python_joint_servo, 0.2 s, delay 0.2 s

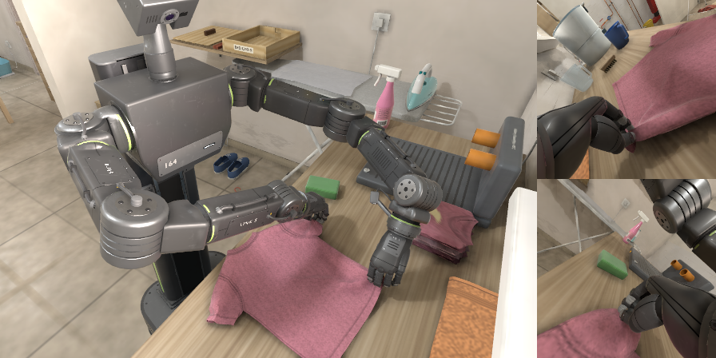R joints 91 14 -108 100 98 -24 -12, 408 149 41, -1 21 -98, -3 98 21, 0, tips 13 41 101, 18 46 105, 3 47 104, -11 43 103, -23 45 92. L joints 81 27 -83 58 109 -66 -56, 626 111 45, -1 4 -100, -17 98 4, 0, tips 14 -37 103, 18 -48 106, 3 -44 105, -11 -40 102, -23 -41 92. Torso joints 705. Base. Camera 769 -354 647, -56 55 -62, 70 71 0
right.servo_j([1.596, 0.244, -1.885, 1.751, 1.707, -0.414, -0.215])
right.gripper.move(0.000)
right.move_thumb(0.013, 0.041, 0.101)
right.move_index(0.018, 0.046, 0.105)
right.move_middle(0.003, 0.047, 0.104)
right.move_ring(-0.011, 0.043, 0.103)
right.move_little(-0.023, 0.045, 0.092)
left.servo_j([1.406, 0.473, -1.442, 1.013, 1.909, -1.158, -0.976])
left.gripper.move(0.000)
left.move_thumb(0.014, -0.037, 0.103)
left.move_index(0.018, -0.048, 0.106)
left.move_middle(0.003, -0.044, 0.105)
left.move_ring(-0.011, -0.040, 0.102)
left.move_little(-0.023, -0.041, 0.092)
torso.move(0.705)
base.move(0.000, 0.000, 0.000)

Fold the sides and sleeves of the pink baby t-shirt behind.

right.servo_j([1.592, 0.266, -1.879, 1.767, 1.705, -0.402, -0.229])
right.move_thumb(0.014, 0.046, 0.098)
right.move_index(0.017, 0.040, 0.102)
right.move_middle(0.004, 0.045, 0.103)
left.servo_j([1.409, 0.466, -1.442, 1.007, 1.909, -1.159, -0.975])
left.move_thumb(0.015, -0.049, 0.098)
left.move_index(0.017, -0.036, 0.101)
left.move_middle(0.003, -0.041, 0.103)
